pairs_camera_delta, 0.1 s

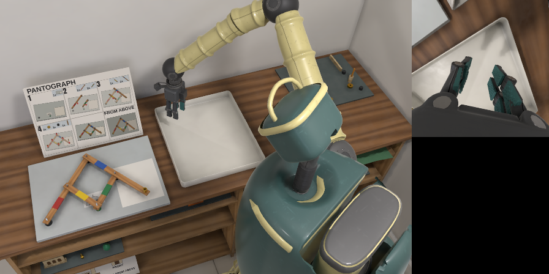R -126 -114 1872, -1 63 78, 45 -69 57, 46. Base. Camera 1497, 1 -63 -78

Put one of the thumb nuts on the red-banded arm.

position x=+1 y=+0 z=+0 | base forward=+0 left=+0 turn_left=-6.8
